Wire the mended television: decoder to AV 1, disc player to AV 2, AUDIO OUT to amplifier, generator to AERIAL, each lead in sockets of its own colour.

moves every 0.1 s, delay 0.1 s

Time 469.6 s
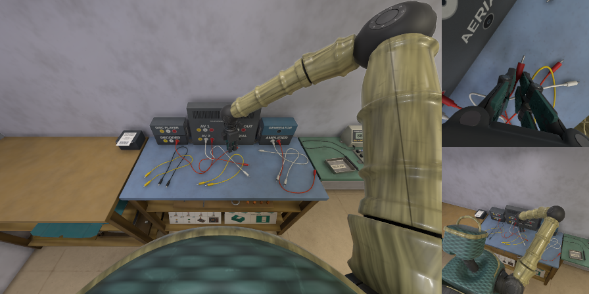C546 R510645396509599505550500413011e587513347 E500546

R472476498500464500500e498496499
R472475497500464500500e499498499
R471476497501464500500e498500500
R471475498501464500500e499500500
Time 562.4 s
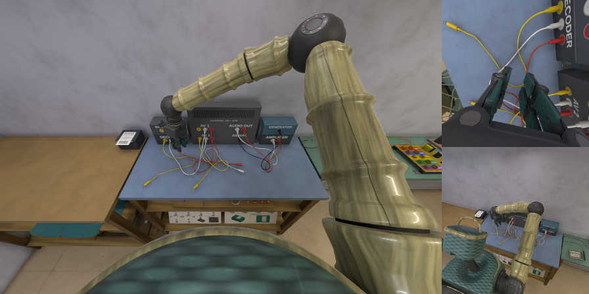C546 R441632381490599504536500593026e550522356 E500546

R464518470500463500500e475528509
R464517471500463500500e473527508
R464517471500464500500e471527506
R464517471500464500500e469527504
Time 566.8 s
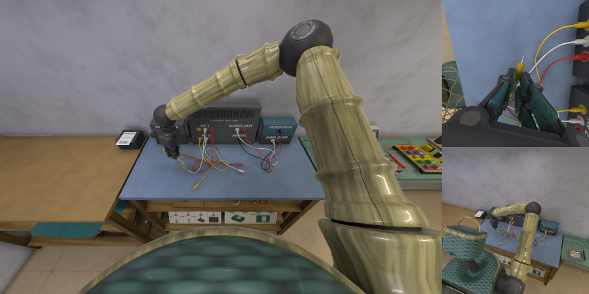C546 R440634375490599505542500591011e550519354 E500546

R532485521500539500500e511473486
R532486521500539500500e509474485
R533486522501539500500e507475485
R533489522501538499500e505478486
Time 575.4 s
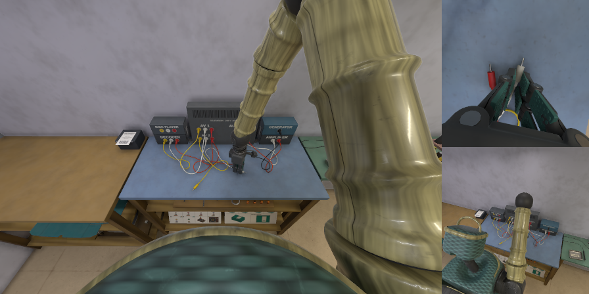C546 R521661369504600499461500408011e537490335 E500546

R495470486500485500500
R491471473500472500500e509474476
R487475465500462499500e507475476
R484480462499457499500e504479478
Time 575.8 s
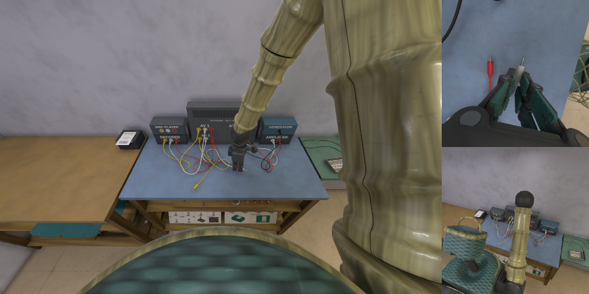C546 R519649361504600501489501401011e540478324 E500546

R477482466499455500500e502483481
R468482473499456500500e504487486
R458482482499457500500e506493493
R448483491499458500500e508500501
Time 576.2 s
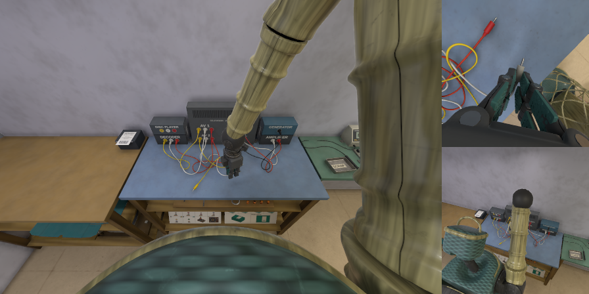C546 R510642349504600503546501411011e539472318 E500546

R441484501500461500500e508507509
R436484507500463501500
R434485511500465501500
R435486514500467501500e498522524
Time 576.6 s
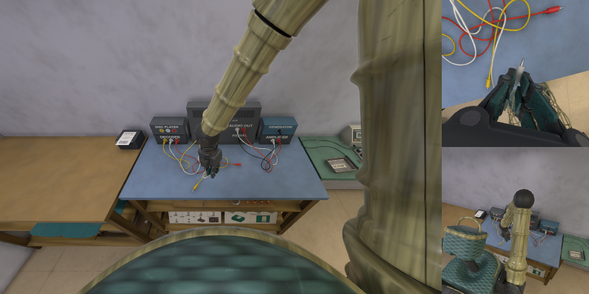C546 R485634348503600505588500452011e541474320 E500546

R436487517500470501500e496526527
R439489522500475501500e491528526
R446493533500485501500e486529524
R453497544e482530523
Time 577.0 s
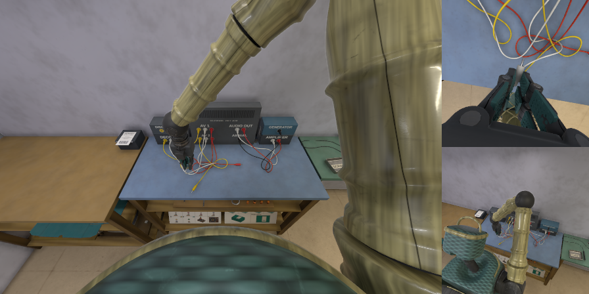C546 R455628357500600505600500498011e537488333 E500546

R457498551e480531521
R458499552e476532519
R458499551e473533517
R458499551e471535516
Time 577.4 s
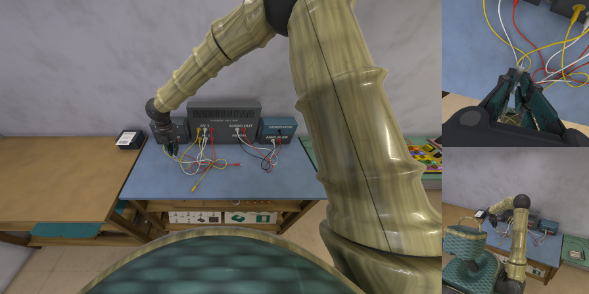C546 R439627375500600505600500500011e530498340 E500546

R464505548501500500500e472536514
R473512542e475535512
R485517531e483528510
R495518520e491519507
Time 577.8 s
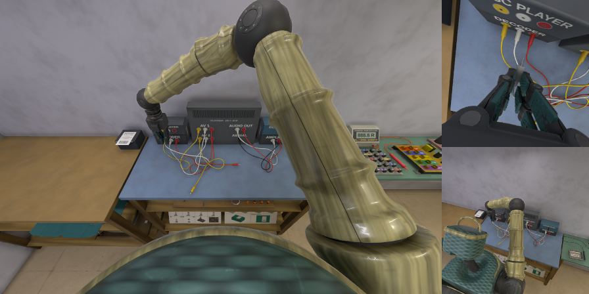C546 R423629397500600504600500501011e517517348 E500546

R500511509e497509503
R501504503
hold
hold
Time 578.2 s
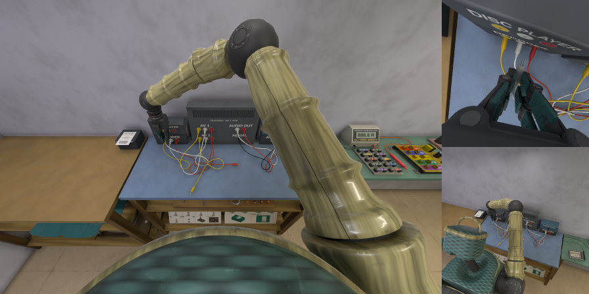C546 R422633401500600505600500501011e516519349 E500546

hold
hold
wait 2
R497499506
R494499513
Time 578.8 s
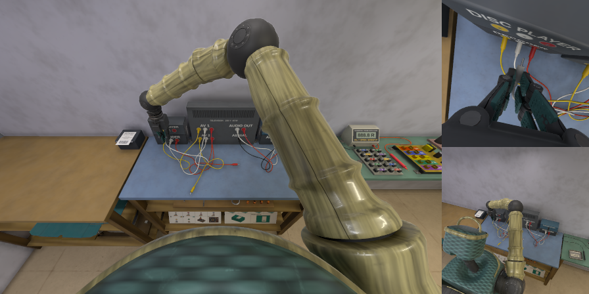C546 R422633401500600505600500500011e516519349 E500546

R494499515
R496500514
R499500511
R500500509501500501500
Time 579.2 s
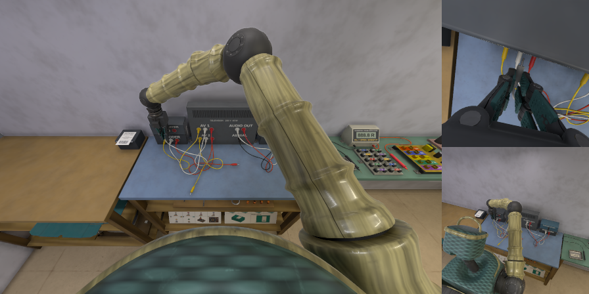C546 R420633408500600505600500500011e514524350 E500546

R500500507502500501500
R499499506
R499499507
hold
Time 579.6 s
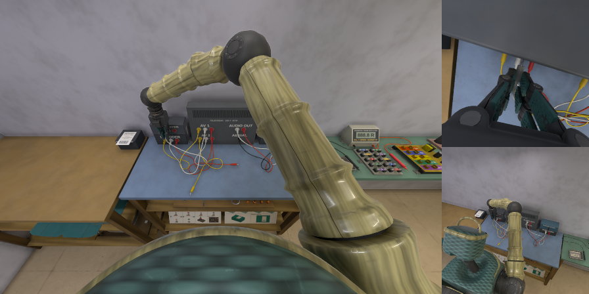C545 R420633409500600505600500500011e513525350 E500546

hold
R500499509503499500500
R499499511
R499499512503500501500
hold
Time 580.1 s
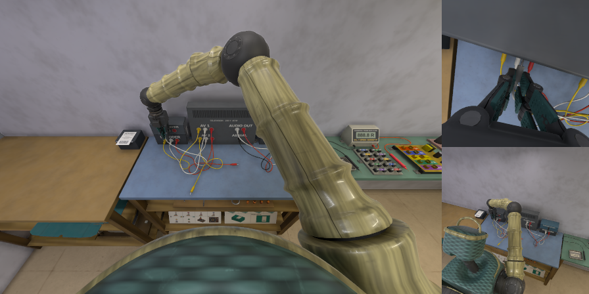C545 R420633409501600505600499500011e513525351 E500546

R500499512504499501500
hold
R500499511
R500499505502499501500e504499501
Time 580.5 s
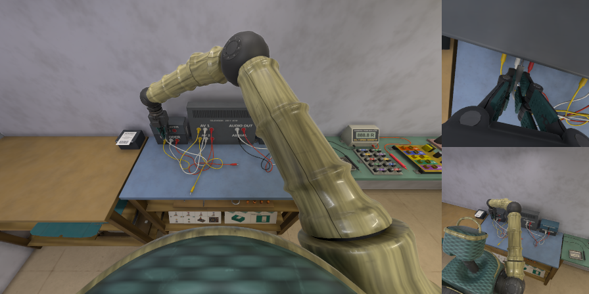C545 R420633409501600505600499499011e513525350 E500546

R500499499501499501500e505497501
R499499498
hold
R499499501
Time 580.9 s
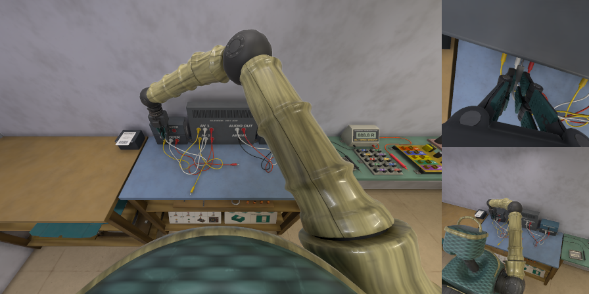C546 R420633408500600506600500500011e514524350 E500546

R500499504
R500500505
R500500505
hold
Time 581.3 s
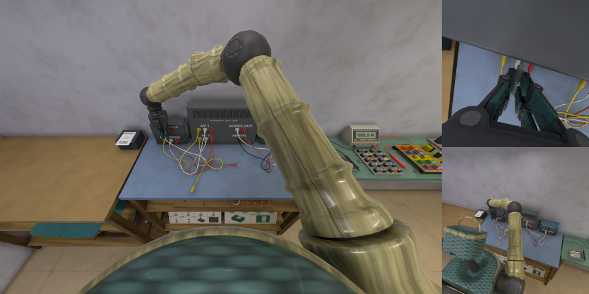C546 R420633409500600506600500500011e513525350 E500546

hold
hold
R500500505501500500500
R500500508
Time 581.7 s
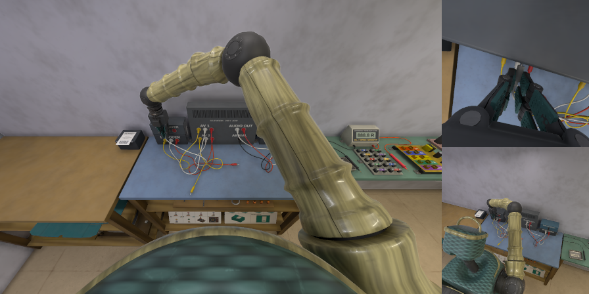C546 R420633410500600506600500500011e513525350 E500546

R500500510502500500500
R500499512
R500499515
R499499517503500501500
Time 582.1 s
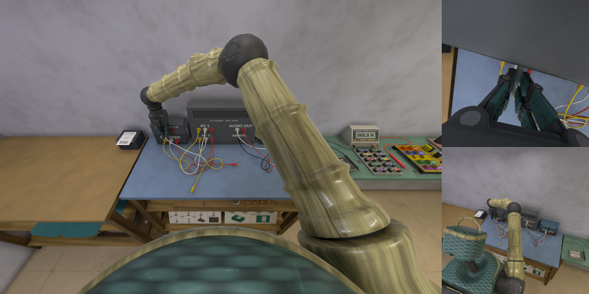C545 R419633411500600506600500500011e512526351 E500546

R499499518
R499499517
R499499512502499501500
R499499507501499501500
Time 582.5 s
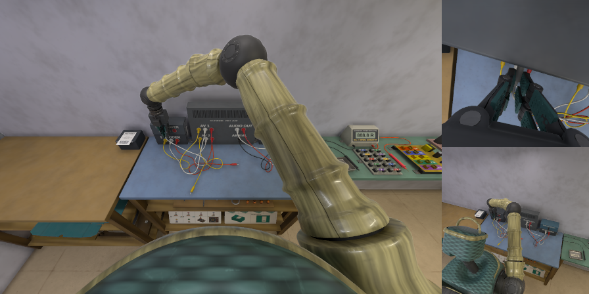C545 R419633411501600506600499500011e512526351 E500546

R500499506
hold
hold
R500499512502500501500
R500499516504499501500e501505503
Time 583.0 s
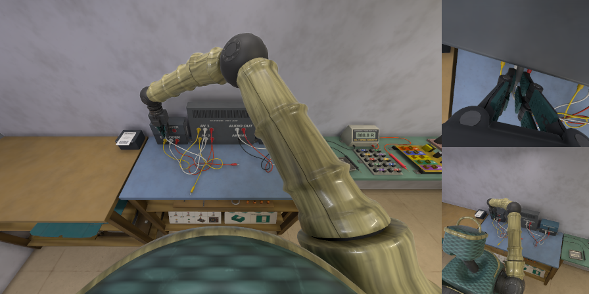C545 R419633411500600506600500500011e512526350 E500546

R499499517e501504502
R499499517
R499499517502500501500
R499498517501499501500
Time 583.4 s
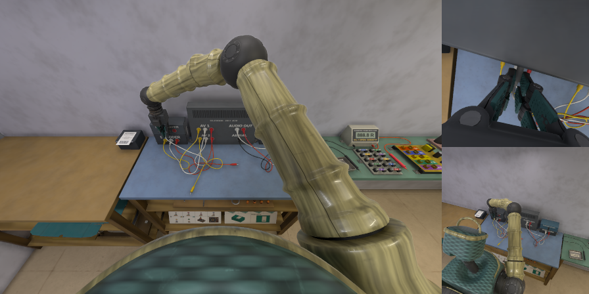C545 R419633412501600506600499500011e512527351 E500546

R500498517501498502500
R500499517503497502500
R500499516505497501500
R500500516507498501500
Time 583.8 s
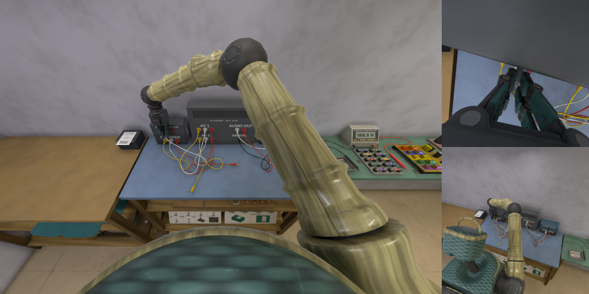C545 R419633412501600504600499501011e512528352 E500546

R499500512507502501500
R498499512505504501500
R498498512502503501500
R499497512499501501500
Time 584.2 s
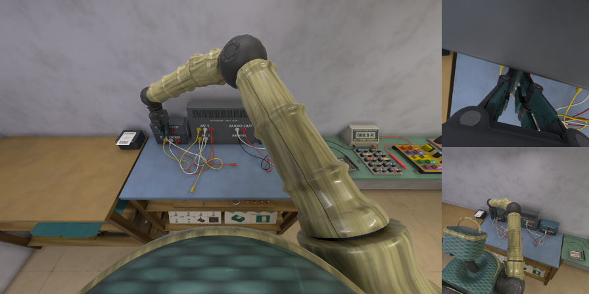C545 R419633412501600508600499499011e511526351 E500546

R500497513499499501500
R500497513500498501500
R500498512503498502500
R500499511506499502500
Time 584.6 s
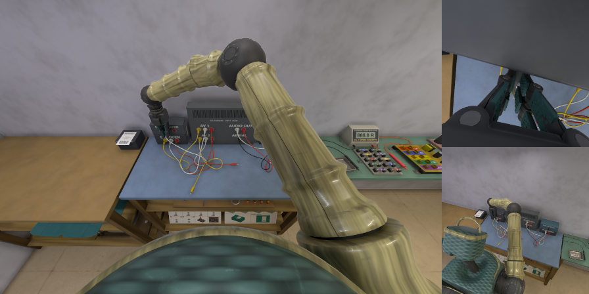C545 R419633412501600504600499499011e512528351 E500546

R499499506504499501500
R499498501501499501500
R499498500
hold
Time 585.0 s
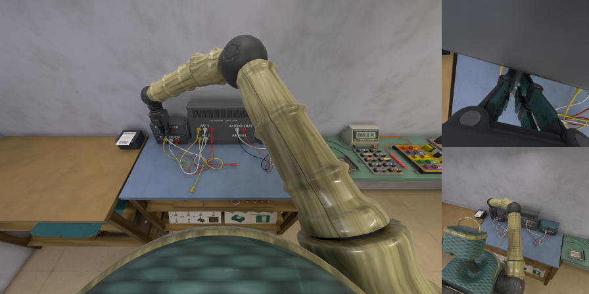C546 R420633411500600506600500500011e513526350 E500546

hold
R499498500500500500515
hold
hold
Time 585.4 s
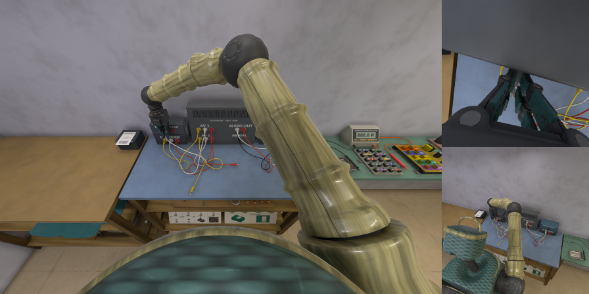C546 R419633412500600506600500500014e512526350 E500546

hold
R501494498e504497500
R502483495e506489498
R513479488500506500500e514476494
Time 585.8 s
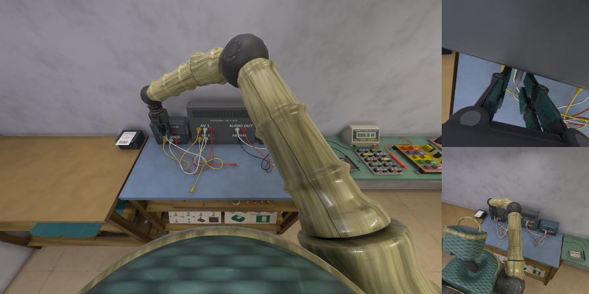C546 R419632411499600506600501500026e513525350 E500546

R532484479500515500500e525463491
R550491475500522500500e534457488
R561496476499527500500e537457486
R565499477499529500500e536461485
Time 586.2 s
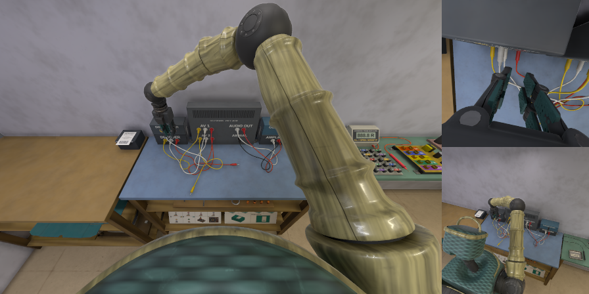C546 R435625403501600507597501476026e527507345 E500546

R565499479499530500500e534463483
R565499479499530500500e531466481
R566499479499530500500e530468480
R566504479498529500500e526472481
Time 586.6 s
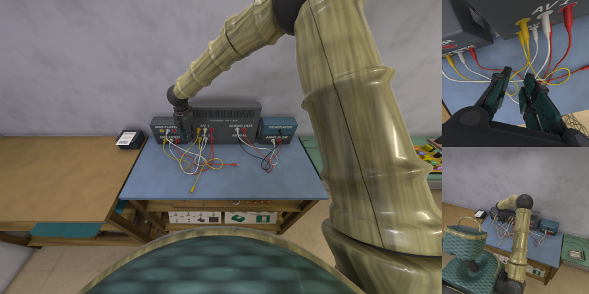C546 R462625394502600506578502437026e541491336 E500546

R564511480498529499500e521478484
R562520480499528499500e516484488
R560528481499527500500e511490492
R558531481499526500500e506495495
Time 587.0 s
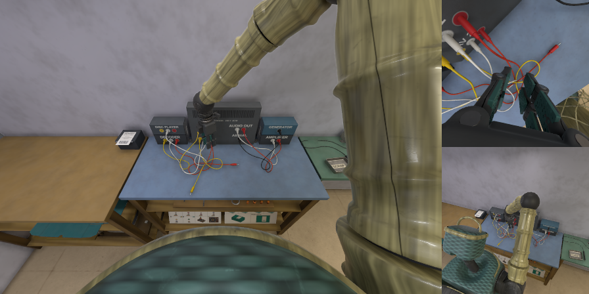C546 R490632385503600503546501411026e548484331 E500546

R556531482500525499500e504498498
R546526485500521499500e502500500
R533518489500516500500
R520510494500509500500
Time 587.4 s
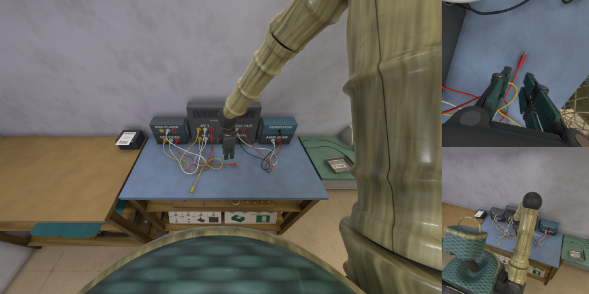C546 R510643379504600501516501401026e550483331 E500546

R508504497
R501501500500501499500
hold
hold
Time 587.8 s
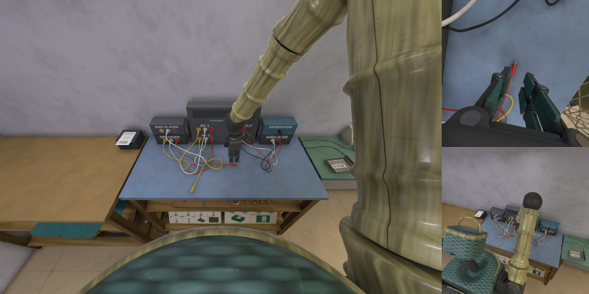C546 R515645377504600501507501400026e550483331 E500546

hold
R496511502500503500500
R493523504500506500500
R492530505499506500500
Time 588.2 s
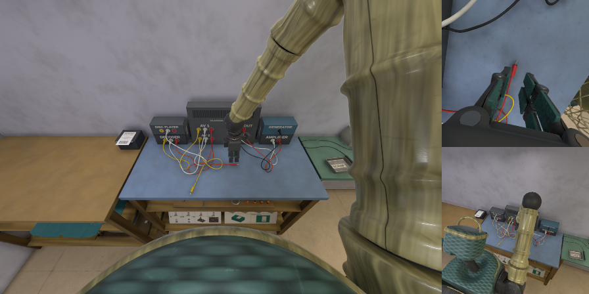C545 R514649378504600501504501400026e545487334 E500546

R493529504500505500500e484521516
R497523502
R499517500500501500500
R499509500500501500500
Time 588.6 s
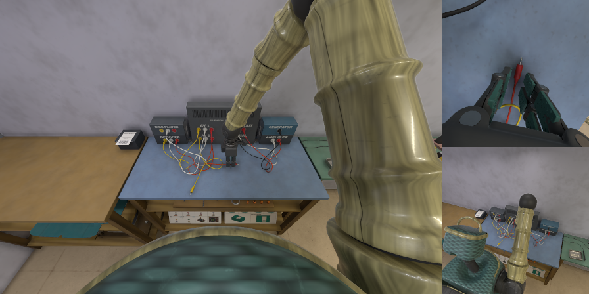C546 R512660379504600500498500400026e540494339 E500546

hold
hold
R500501499500500500490
R500501499500500500490
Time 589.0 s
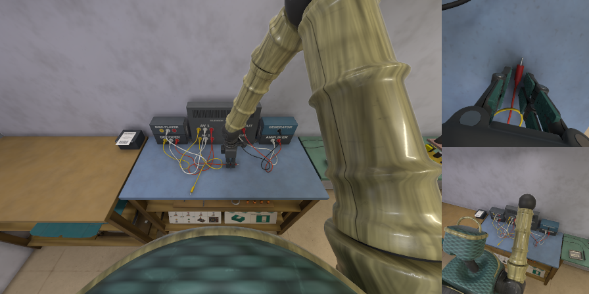C546 R512661379504600500498500400026e540494339 E500546

R500501500500500500490
R500500500500500499484
hold
hold
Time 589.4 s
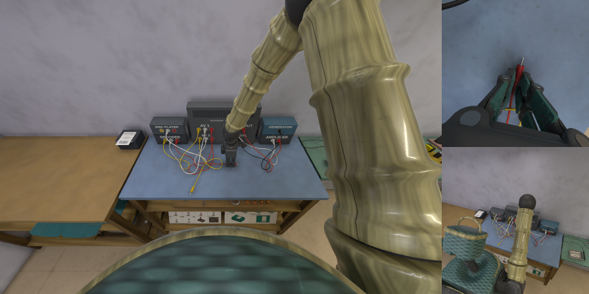C546 R511661379504600500497500400011e539494339 E500546

R500499500
R500489500
R500478500
R500470500
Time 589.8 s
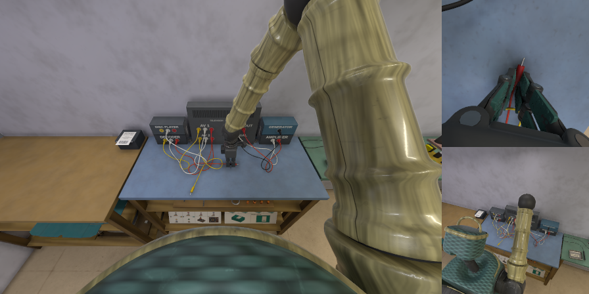C546 R512658379505600500497500400011e541491336 E500546

R500466499500498500500e519479484
R499466493500491500500
R499467487500481500500
R497472478499470500500
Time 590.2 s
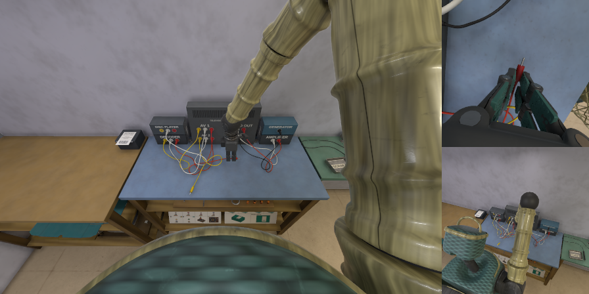C546 R511646378504600501503501400011e546484331 E500546

R494478473499462500500e528486486
R486482475499459500500e524491491
R476482480500459500500e518495495
R461481486500459500500e511501501
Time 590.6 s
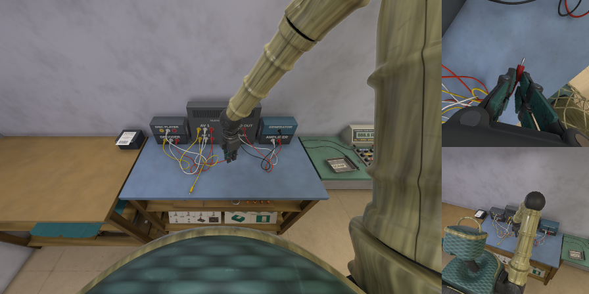C546 R507634367504600503559501419011e557476324 E500546

R450481492500461500500e503506506
R443483498500465500500e496511512
R439484502500468500500e490515516
R437484505500471500500e486517517
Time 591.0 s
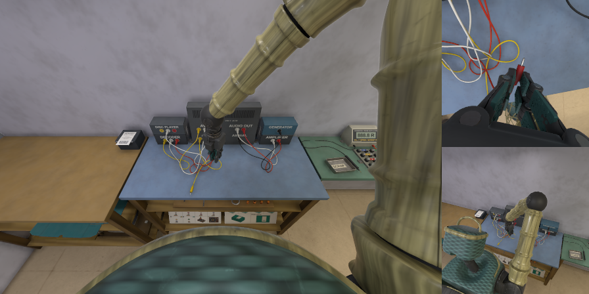C546 R489628364502600505591500458011e557478326 E500546

R438487507500473501500e482519518
R443492516500480501500e478522519
R448498527500488501500e474526521
R452504536500494501500e470530521
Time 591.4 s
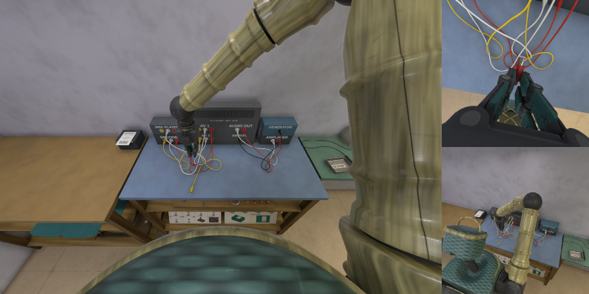C546 R460622369501600506600500497011e546490336 E500546

R454508541e467531520
R456509542e466533519
R458510542e466534517
R465515539e469534515
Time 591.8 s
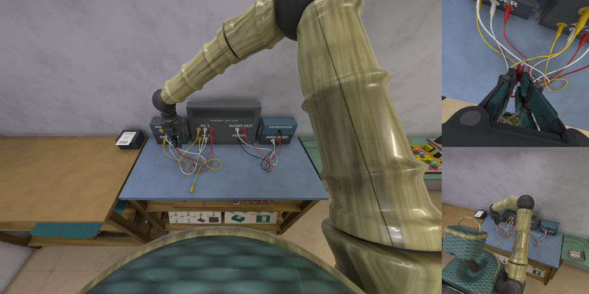C546 R443624384500600505600500501011e535500343 E500546

R475519535e475532513
R487520526e484525510
R496517517e492517507
R501510508
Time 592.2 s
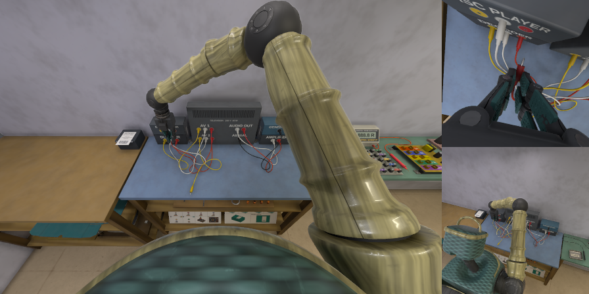C546 R431631398500600505600500501011e525514348 E500546

hold
R501501500
hold
R499500501
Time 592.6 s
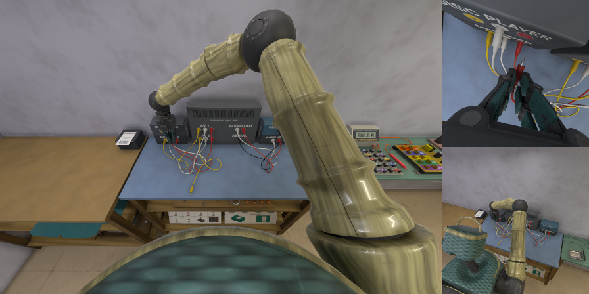C546 R431634400499600506600501500011e524516349 E500546

R497499507
R494499513
R494500515
R496500514
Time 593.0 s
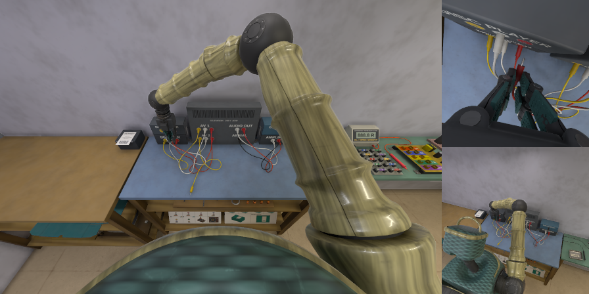C546 R430633403500600505600500500011e523518350 E500546

R499499511
R500499509501500500500
R500500507
R500500507501500500500
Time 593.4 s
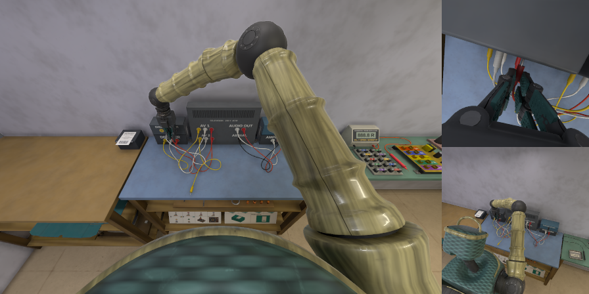C546 R429633409500600506600500500011e521521351 E500546

hold
hold
hold
R500500506501500500500
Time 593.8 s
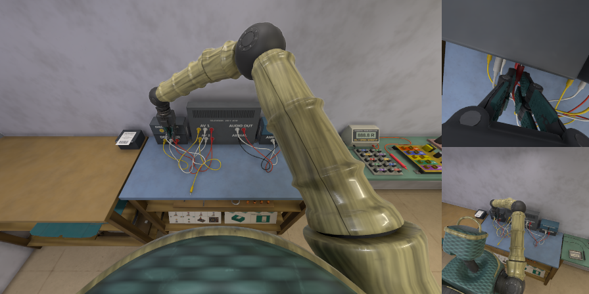C546 R429633410499600506600500501011e521521351 E500546

R500500511502500500500e500506503
R500500514
R500500516503500500500
R500501514
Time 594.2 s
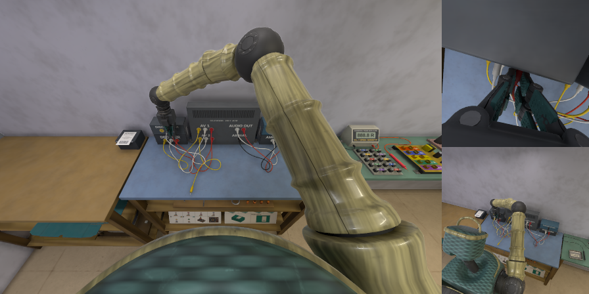C545 R429633412500600505600500500011e521523352 E500546

R500501513504500501500
R500501508502500501500
R500501504501500501500
R500501503
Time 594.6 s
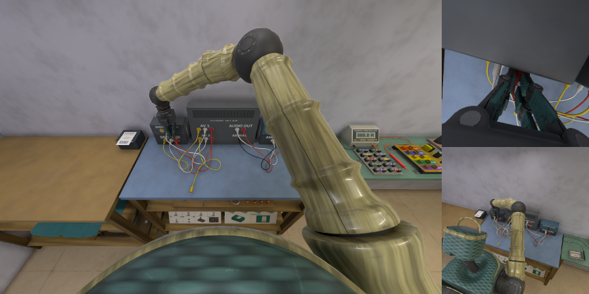C545 R429633412500600506600500500011e521524352 E500546

hold
hold
R501501503501500500515
hold
hold
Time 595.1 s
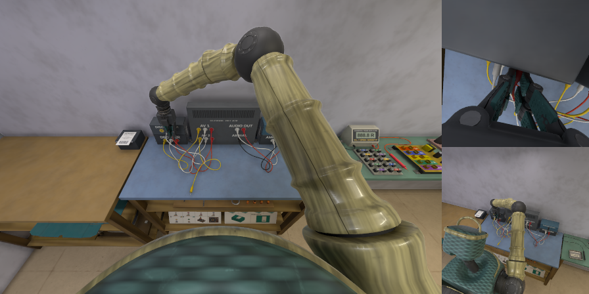C546 R429633412500600506600500500019e521523352 E500546

hold
R500494497500499500500
R500485495
R503481489500492500500
